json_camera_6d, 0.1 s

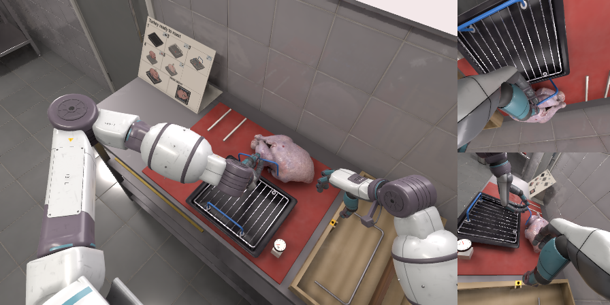R 321 145 848, -1 56 83, -48 -73 49, 77, tips 21 9 153, 30 107 155, 6 107 154. L 97 27 976, 44 -57 69, -4 -78 -62, 0, tips 21 -46 153, 29 -66 154, 6 -67 155. Base. Camera 986, 1 -56 -83
{"right": {"position": [0.321, 0.145, 0.848], "rotation": [-0.878, 0.389, -0.279, -0.478, -0.729, 0.490], "gripper": 0.077, "thumb": [0.021, 0.009, 0.153], "index": [0.030, 0.107, 0.155], "middle": [0.006, 0.107, 0.154]}, "left": {"position": [0.097, 0.027, 0.976], "rotation": [-0.896, -0.248, 0.369, -0.039, -0.782, -0.622], "gripper": 0.000, "thumb": [0.021, -0.046, 0.153], "index": [0.029, -0.066, 0.154], "middle": [0.006, -0.067, 0.155]}, "base": [0.000, 0.000, 0.000]}

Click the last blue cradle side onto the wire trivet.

{"right": {"position": [0.320, 0.145, 0.848], "rotation": [-0.878, 0.389, -0.278, -0.478, -0.729, 0.490], "gripper": 0.077, "thumb": [0.022, 0.009, 0.153], "index": [0.030, 0.107, 0.155], "middle": [0.006, 0.108, 0.154]}, "left": {"position": [0.104, 0.053, 0.975], "rotation": [-0.828, -0.441, 0.346, 0.103, -0.726, -0.680], "gripper": 0.000, "thumb": [0.023, -0.063, 0.148], "index": [0.029, -0.056, 0.150], "middle": [0.007, -0.061, 0.152]}, "base": [0.000, 0.000, 0.000]}
